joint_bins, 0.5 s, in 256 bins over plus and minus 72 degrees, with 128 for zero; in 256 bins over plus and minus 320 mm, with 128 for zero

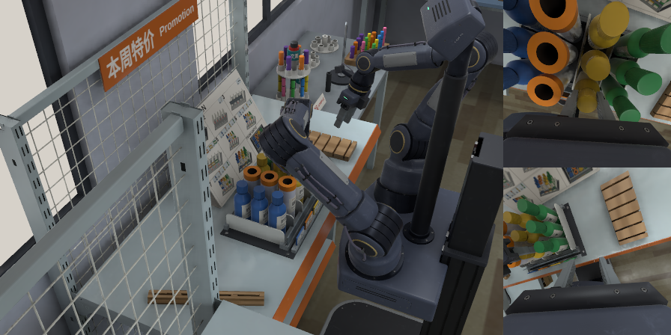R joints 43 -26 31 130 7 55 -2, 293 -239 228, 26 14 -96, -26 -94 -21, 45. L joints -9 45 45 102 -46 70 85, 369 -36 151, 0 0 -100, 17 -98 0, 33. Torso joints 541. Base. Camera -113 1234 1278, 35 -69 -64, -90 -43 -2

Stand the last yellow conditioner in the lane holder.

128 128 128 128 128 128 128 105 128 128 128 128 128 128 128 104 128 128 128 128
